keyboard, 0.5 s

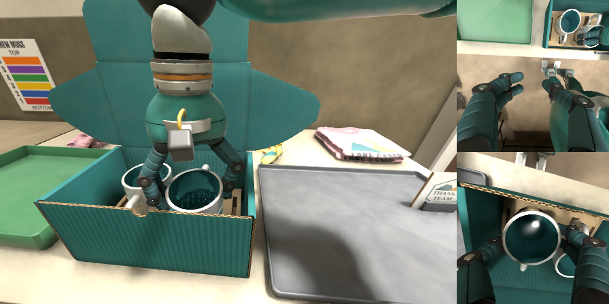R -50 176 196, -3 100 2, -98 -2 -18, 71, tips 0 -47 145, 12 41 146, -12 40 146. L -291 -68 118, 0 100 1, 100 0 -9, 29, tips 0 24 145, 12 -23 146, -12 -23 146. Base. Head 6 29. Camera 280, 0 48 88, 100 0 0

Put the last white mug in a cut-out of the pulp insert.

R> f6 z7 thumb 0 -33 4 index 0 28 5 middle 0 30 5
